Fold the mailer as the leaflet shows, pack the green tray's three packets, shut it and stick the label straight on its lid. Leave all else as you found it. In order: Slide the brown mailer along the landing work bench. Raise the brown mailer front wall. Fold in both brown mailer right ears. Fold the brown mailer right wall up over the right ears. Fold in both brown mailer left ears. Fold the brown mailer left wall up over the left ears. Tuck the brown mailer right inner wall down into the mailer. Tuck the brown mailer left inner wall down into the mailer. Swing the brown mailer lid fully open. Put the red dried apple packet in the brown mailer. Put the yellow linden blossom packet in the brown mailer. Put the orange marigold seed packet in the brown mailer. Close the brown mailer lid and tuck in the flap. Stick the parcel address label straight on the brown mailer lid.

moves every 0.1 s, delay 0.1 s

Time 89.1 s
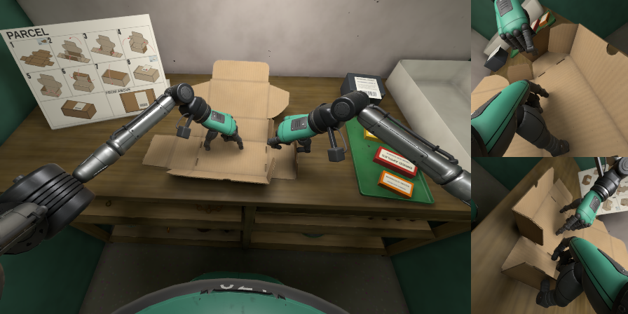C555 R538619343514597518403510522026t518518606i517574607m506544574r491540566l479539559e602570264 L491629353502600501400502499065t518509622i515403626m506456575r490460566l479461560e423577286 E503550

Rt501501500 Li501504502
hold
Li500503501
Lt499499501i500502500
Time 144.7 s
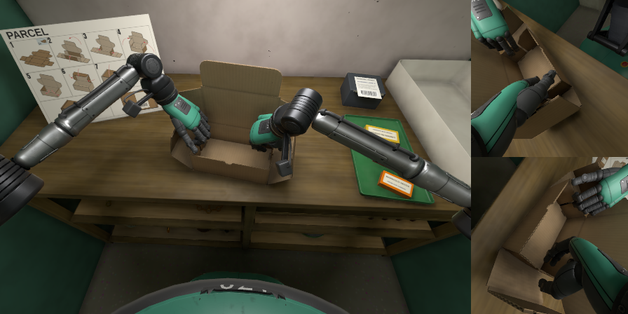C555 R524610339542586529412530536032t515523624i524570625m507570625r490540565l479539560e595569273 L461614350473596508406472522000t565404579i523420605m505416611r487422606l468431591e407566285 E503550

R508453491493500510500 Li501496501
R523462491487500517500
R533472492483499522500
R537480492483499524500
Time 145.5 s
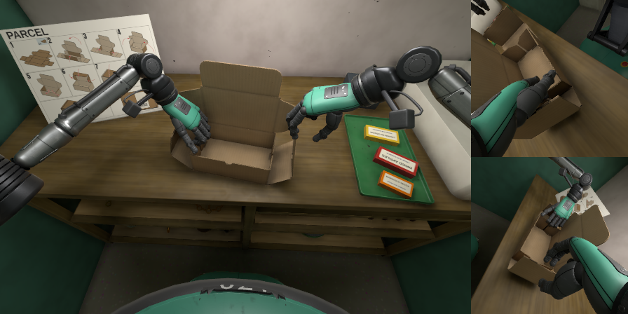C555 R542589330490599505405489529032t515523624i524570625m507571625r490540566l479539559e612561258 L461615350473596508406472522000t565404579i523419605m505416611r487422606l468431591e407566285 E503550

R524538497506501524500
R515540499506501520500 Li500497502
R508535500505501515500
R505527500504500511500e492516489
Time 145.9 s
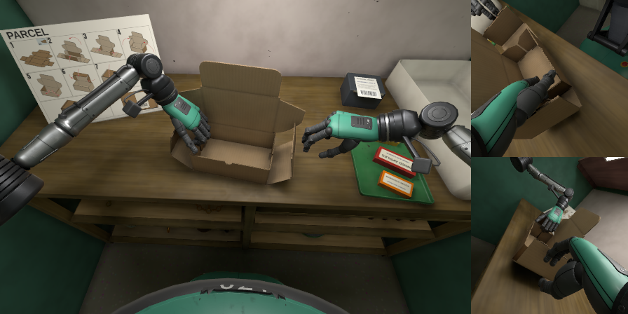C555 R549601329462592512413460528032t515523624i524570625m507571625r490540566l479539559e615566241 L461614350473596508406472522000t565404579i523420605m505416611r487422606l468431591e407566286 E503550

R503516501502500506500
Li501498501
Li502498501r498495502
hold
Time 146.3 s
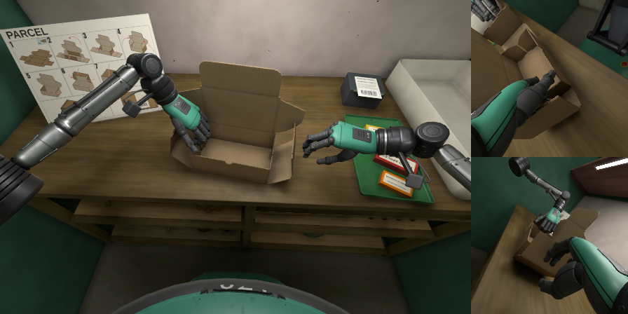C555 R550608329452587516418450526032t515523624i524570625m507571625r490540566l479539559e613570238 L461614349473596508407472522000t565404579i522419605m505416611r487422606l468431591e407566285 E503550

R500501501500500500500
hold
R498501502
R491502504
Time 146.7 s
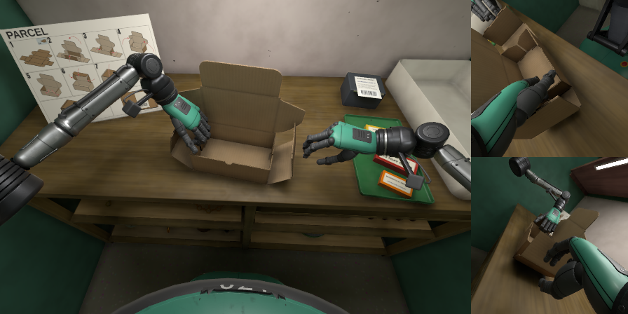C555 R551608329452586516418450526032t515523624i524570625m507571625r490540566l479539559e613570238 L461614350473596508407472522000t565404579i523420605m505416611r487421606l468431591e407566285 E503550

R484502505500499501500 Li502497502
R477501507500499503500 Lr498496502
R473499508501500504500
R471498509501500505500 Lr499497502
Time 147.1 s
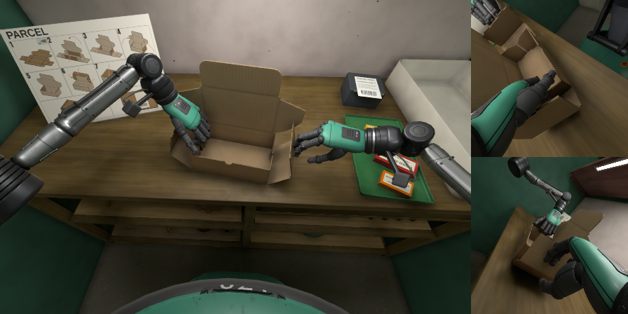C555 R545608330451586516418448525032t515523624i524570625m507570625r490540566l479539559e611573240 L461614350473596508407472522000t565404579i523420605m505416611r487421606l468431591e407566285 E503550

R470499508502500505500 Li501497502
R470501508501500504500i499500500
R470504508501500504500
R472510508501500503500
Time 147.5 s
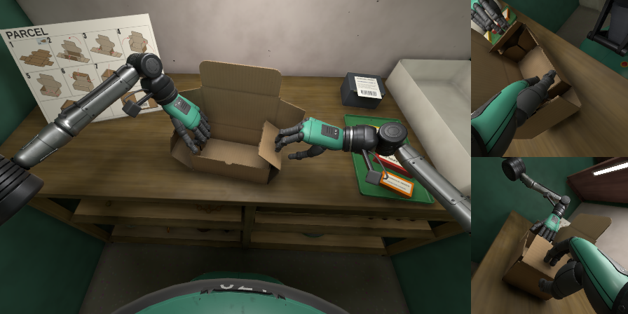C555 R533608333445582517422443524032t515523624i524570625m507570625r490540566l479539559e605578244 L461614350473596508407472522000t565404579i523420605m505416611r487421606l468431591e407566285 E503550

R476514508500500498500i500501500e489506512
R484514507498498487500e500492519
R491512506498498479500
R495512503501499479500
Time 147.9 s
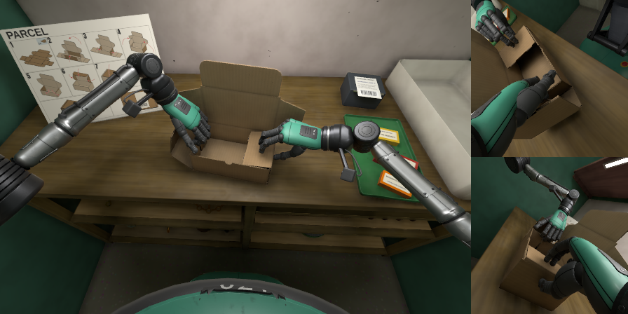C555 R523613336452586515417450523033t515523624i523571625m507571625r490540566l479539559e601580250 L461614350473596508407472522000t565404579i523420605m505416611r487422606l468431591e407566286 E503550

R497511501504500484500m500499501
R498507500i500499500
R500503501501500497500 Li500497502
hold
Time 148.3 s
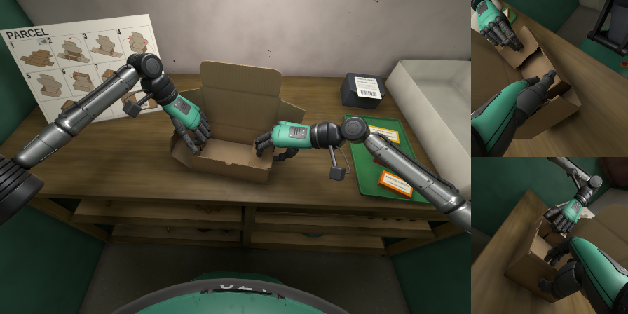C555 R523616336469593519409465521033t515523624i524571625m507570626r490540566l479539559e603576254 L461614350473596508406472522000t565404579i523420605m505416611r487422606l468431591e407566286 E503550

R500502501500500500500 Lr498497502
Li501497502
Rm499499499
Rt500502500
R500504500501500499500t500505500i500501500m500499500
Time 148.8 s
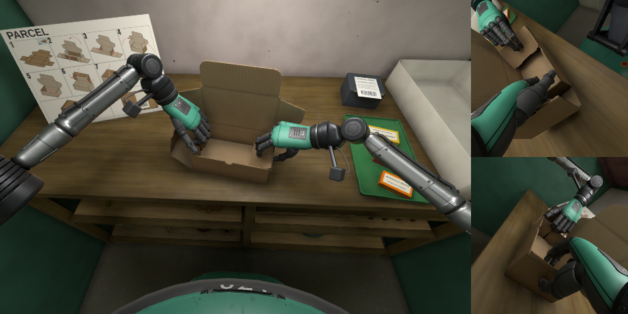C555 R523616336469593519409465521032t515523624i524571625m506570626r490540566l479539559e603576254 L461615350473596508407472522000t565404579i523420605m505416611r486422606l468431591e407566286 E503550

R500506499503500499500
R500507499503500499500t500506499i500496500m500497499r500501499 Lr499497503
R500507501i500494499m500496498r500501498l500500498
R499507501t501505499i500493499m500494499r500500497 Li502497502
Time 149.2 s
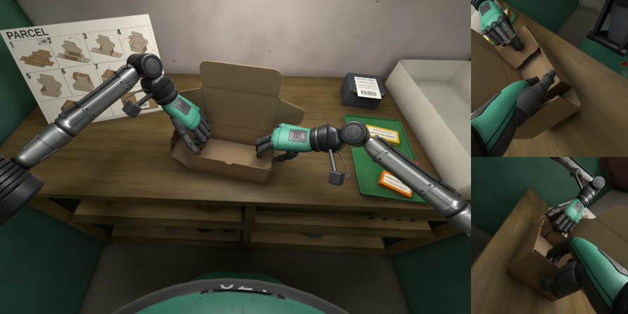C555 R523617335470593522408466520029t515527624i524571625m506570625r490540566l479539559e603576253 L461615350473596508407472522000t565404579i523420605m505416611r486422606l468431591e407566286 E503550

R499507501t501506499m500495499r500500497l500500498 Lr499496502
R498508501t502507498r500500497l500501498 Lr499495502
R497510502499500499500t502509498i499497499m500497499l500501498
R497511502499501498500t502509498i499496499m500497499r500501498l500501498 Lr499495502
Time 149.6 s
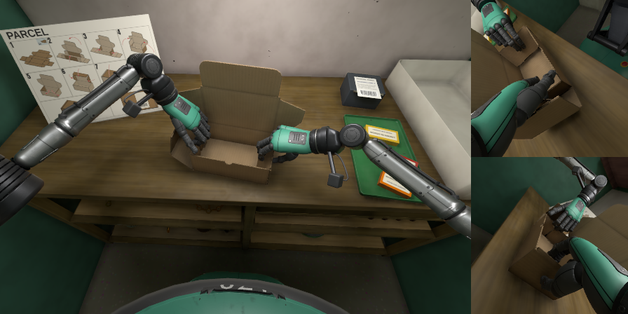C555 R523619335470593522408466520021t515529624i524566625m506565624r490540563l479539557e603577252 L461614350473596508407472522000t565404579i523420605m505416611r487423606l468431591e407566286 E503550

R497513501498501497500r500501498
R498515501498500496500t501510498l501500499
R499516501497500496500t501511498m500497500l501500499
R499517501496501494500t501512497i500496499m500496499r500499499l500500499 Li501497501
